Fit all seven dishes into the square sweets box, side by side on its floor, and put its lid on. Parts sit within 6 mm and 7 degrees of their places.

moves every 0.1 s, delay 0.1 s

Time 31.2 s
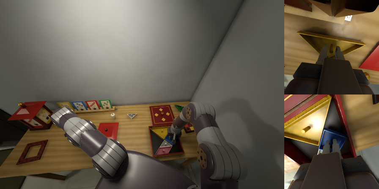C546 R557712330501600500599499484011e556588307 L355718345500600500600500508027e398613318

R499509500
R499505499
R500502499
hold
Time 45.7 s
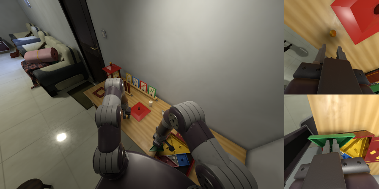C546 R525696311500600500563500578011e532572293 L461706374501600499600499492038e462586345

hold
hold
R501500498 L502498498
R502500498
hold
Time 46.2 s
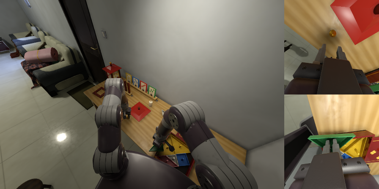C546 R525697311500600500563500578011e532572293 L461706374500600499600499492038e462586345

L501499499
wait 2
B500500497
B499500489
B499499476
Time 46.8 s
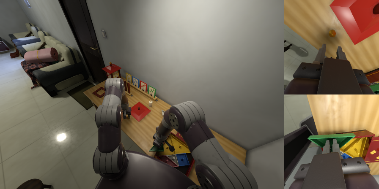C546 R525697311500600500563500578011e532572293 L461706374500600499600499492038e462585345

B498499463
B497499453
B497498444
B497498435
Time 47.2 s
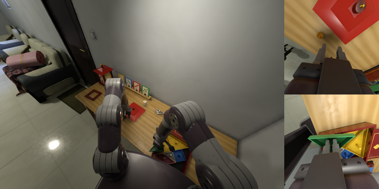C546 R525697311500600499563500578011e532572293 L461706374500600499600499492038e462585345

B496498429
B495498426
B495498425
B496499426
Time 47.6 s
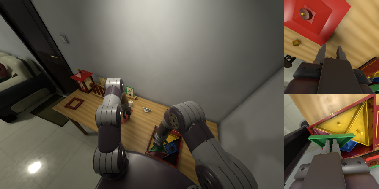C546 R525697311500600499563500578011e532572292 L461706374500600499600500492038e462585345

B496499428
B496498433
B497498441
B498499450
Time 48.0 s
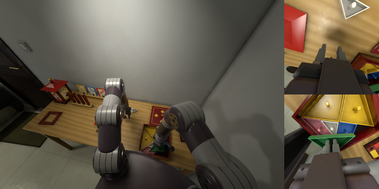C546 R525697311500600500563500578011e532572293 L461706374500600499600500492038e463586345

B498499460
B498499472
B499499485
hold
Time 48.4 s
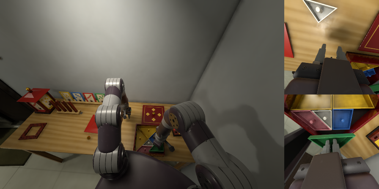C546 R525697311500600500563500578011e532572293 L461706374500600499600500492038e462586345

hold
hold
hold
hold
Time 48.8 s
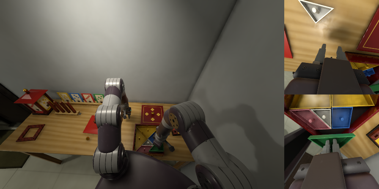C546 R525697311500600500563500578011e532572293 L461706374500600499600499492038e462586345

R503502498500502500500 L493497511
R505505498500503500500 L486496524
R503504499 L480497534
L477498538500501500500
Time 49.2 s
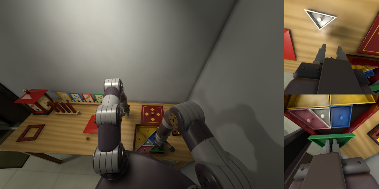C546 R526698311500600499565500576011e533573294 L457705382501600499600499492038e460587347

L479499535
R501499499 L482499529
L487499522501500501500
L491500515
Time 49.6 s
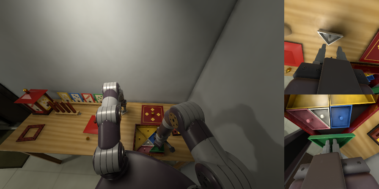C546 R526698311500600499565500576011e533574294 L448705396501600499600499491038e455596350

L496500507
hold
hold
hold
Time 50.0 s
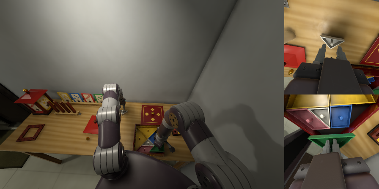C546 R526698311500600499565500576011e533574294 L447706399500600499600500491038e454600351

R498500501501500501500 L501503499
R495502502 L501507499500501500500
R496505501 L501512499
R499508500 L501516499501501501500
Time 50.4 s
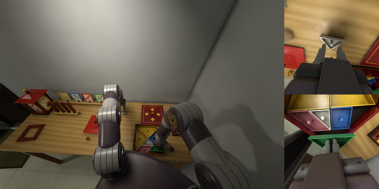C546 R525699312500600500565500576011e532574294 L447708400500600499600500490038e454601351

R502511498 L501518499
R503513497 L501517499501500500490
R502514498501500500500 L501513499
R501514498 L500508498
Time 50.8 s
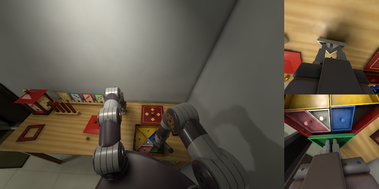C546 R525705312499600500565500576011e532579296 L447717400500600500599500490028e454608352

R500514498 L500502499
R500514499
R501514499
R501513498 L501499499500500500472
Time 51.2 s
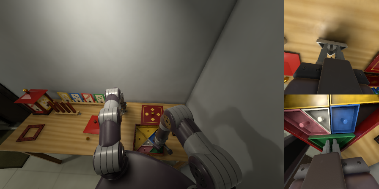C546 R525712311500600500565500576011e531585299 L447718400500600500599500490028e454610353

R501509498500501500500
R501505499
R501502499
R500500499
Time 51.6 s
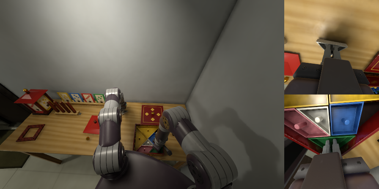C546 R526716311500600500565500576011e530589300 L447718400500600500599500490010e454610352

hold
hold
R500500499500500500510
R500500499500500500508
hold
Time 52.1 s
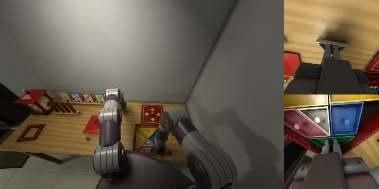C546 R525716311500600500565500576020e530589301 L447718400500600500599500490010e454610353

hold
R501496499 L501493498500501500500
R500489499 L503481497500502500500
R501479498 L511470492500506500500
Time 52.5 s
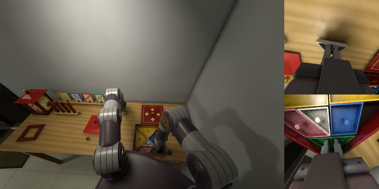C546 R526715311500600500565500576019e530589300 L447716399500600500599500489010e454609352

R503469498501501500500 L523464484500511500500
R511463500500504500503 L535465476499516500500
R522459502500508500500 L544472470499521500500
R533462504500512500506 L550480467499525500500
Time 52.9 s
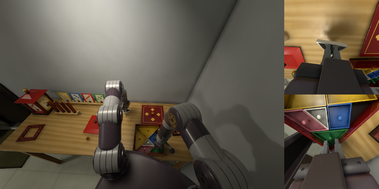C546 R529701312500600501568499573022e534577296 L459702392500600500595500470010e460592349

R543470505499515500500 L552486466499528500500
R548478506499517499507 L553492465499530500500
R551484505499519499500 L553495464499530499500
R553489506499519499503 L553497464499531499500
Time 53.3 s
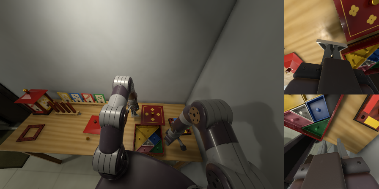C546 R547689314500600501583500555035e547566291 L481697377499600500574501433010e474581343

R554493507500519499500 L553498464499531500500
R554496506500518499500 L554499463499530500500
R553497506500516499500 L554500464499529499500
R548499506500514499500 L552500465499527499500
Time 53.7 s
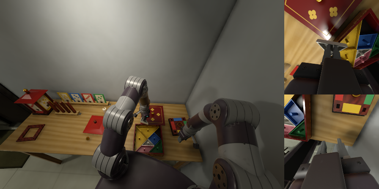C546 R570686318499600500595501531038e562564290 L503697362499600500537500407010e490577335

R541500505500511499500 L551500466499524499500
R533499503500507499500 L546501468499520499500
R523499502500504499500 L539501473500515499500
R513500502500502499500 L530501479500510499500
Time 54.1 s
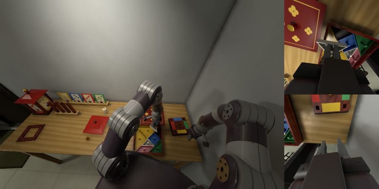C546 R586686320499600500599501517038e573566289 L523697348499600499505500400010e504577326

R505499501500501499500 L520502485499507499500
R501499500 L512502492
L505501497500501499500
hold
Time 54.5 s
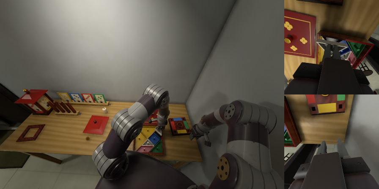C546 R589686320500600500599500516038e575567289 L532698343499600499496499400010e511578322

L499499499
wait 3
R498499499 L498499500
hold
hold
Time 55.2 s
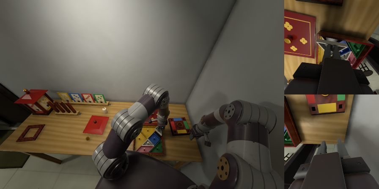C546 R589686320500600500599500516038e575567289 L531698343500600499496499400010e511578322

R499499500
hold
L499500499
L499504498500501500500
L500508497
R499499499 L501511497
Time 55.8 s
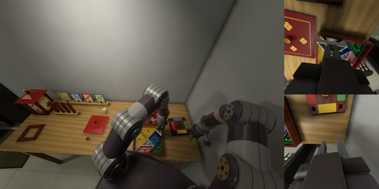C546 R589686320500600500599500516038e575567289 L531699343500600499496499400010e511579322

L501514498501500499500
L500515499
L500516500
L499516500
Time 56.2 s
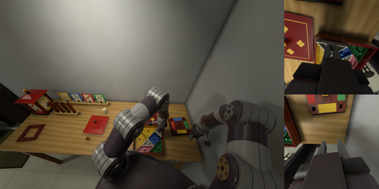C546 R589686320500600500599500516038e575567289 L532705342500600500495500400010e513584323

L499516499
L499514499
L500512499
L499509499
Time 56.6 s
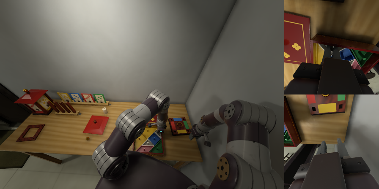C546 R589686320500600500599500516038e575567289 L532713342500600500495500400010e515590325

L499506499
hold
hold
L499501499500500500510
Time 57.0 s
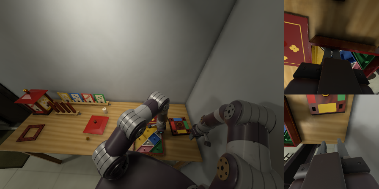C546 R589686320500600500599500516038e575567289 L532715342500600500495500400011e515593326

L499501499500500500508
L499501499
hold
L499500499
L499494499
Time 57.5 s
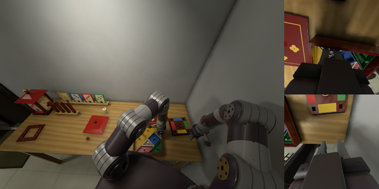C546 R589686320500600500599500516038e575567289 L532715342500600500495500400019e515593326

L499487499
L499475500
L498468504500499500504
L496475521500494500500
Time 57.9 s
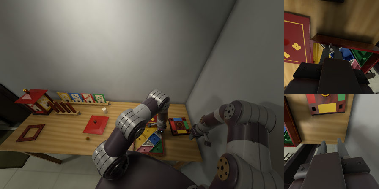C546 R589686320500600500599500516038e575567289 L532710342500600500495500400018e514587324

L493487538500487500511
L491496542499483500500
L492499540500482501512
L493499537501482501500
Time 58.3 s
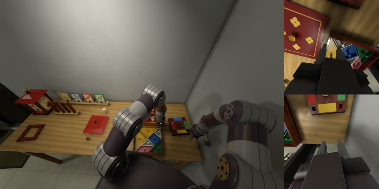C546 R589686320500600500599500516038e575567289 L530703356500600499512499401034e508585329

L493498534501482500506
L493499533501482500500
L493499534500482500500
L493499536500482500500
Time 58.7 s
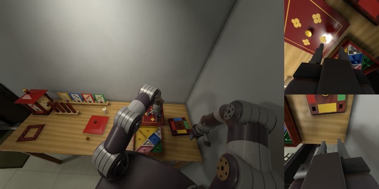C546 R589686320500600500599500516038e575567289 L527703372500600500539500408052e504590336

L493500536501483500500
L493500533501486500500
L494501529501489500500
L496505520501492500500
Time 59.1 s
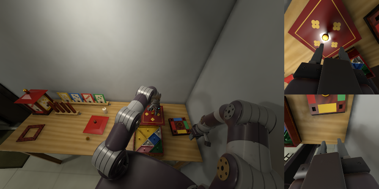C546 R589686320500600500599500516038e575567289 L524703387500600499561499420052e500599342

L498508511501495500500
L499506504
hold
hold
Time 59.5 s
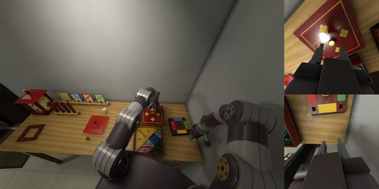C546 R589686320500600500599500516038e575567289 L523706393500600499567500426052e499606345

hold
hold
hold
L500504499
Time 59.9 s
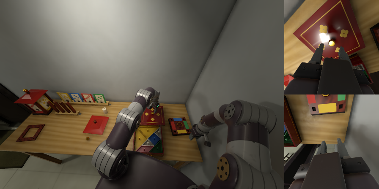C546 R589686320500600500599500516038e575567289 L523706394500600500567500426052e499606345

L500509499
L500516499
L500522500
L500524499
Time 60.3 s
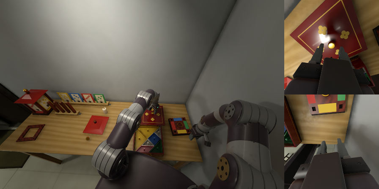C546 R589686320500600500599500516038e575567289 L524712394500600500567500426052e500610345

L499522499500501500490
L499516499
L499510499501500500500
L500504499
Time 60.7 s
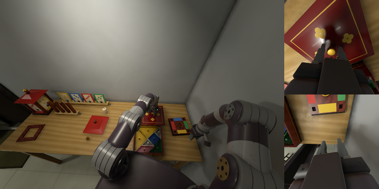C546 R589686320500600500599500516038e575567289 L524721394499600499566500425042e500619345

L500501499
hold
L499499499500500500460
L499499499500500500460
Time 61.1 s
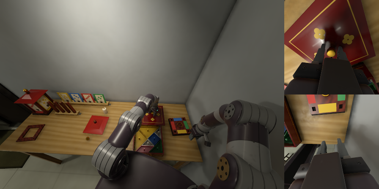C546 R589686320500600500599500516038e575567289 L524722394499600500567500425042e500621345

L499499499500500500465
hold
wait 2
L500484499
L500469499
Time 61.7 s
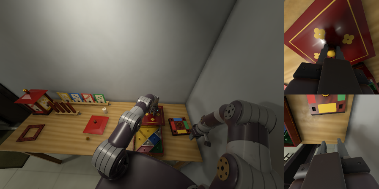C546 R589686320500600500599500516038e575567289 L523721393499600499567500425027e500621345

L500454500
L499449496
L497461479
L495478460
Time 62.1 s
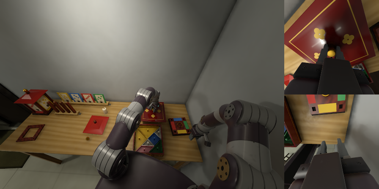C546 R589686320500600500599500516038e575567289 L523703392500600500567500425027e500604344

L493490450
L493495447499499500500
L493497446
Re500501500 L494498448e506478485
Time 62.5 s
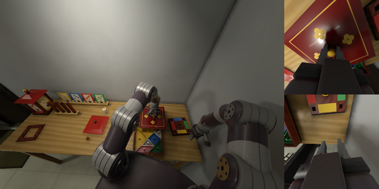C546 R589686320500600500599500516038e575567289 L520700371500600500567501426027e500587337

L495498455
L495498463
L496501473
L498504483
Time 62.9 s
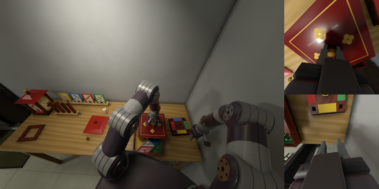C546 R589686320500600500599500516038e575568289 L518701353499600500567500426027e502580330

L499502492
hold
L499498499
hold
hold
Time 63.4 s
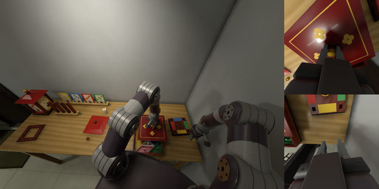C546 R589686320500600500599500516038e575568289 L518702350499600500567500426027e503580329

hold
L497498492501500499500
L493498483
L489499473502500498500
L486501467502500498500
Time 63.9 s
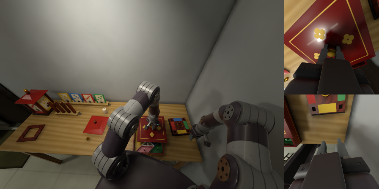C546 R589687320500600500599500516038e575568289 L516702346500600501568500426027e503579327

L486502468502500499500
L488503472501500499500
L491505480
L493505487
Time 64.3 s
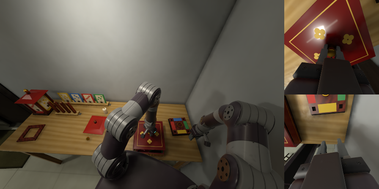C546 R589686320500600500599500516038e575568289 L511704334503600504568501426027e504577324

L494503491
L494501493
L496500496
L498501498499500501500
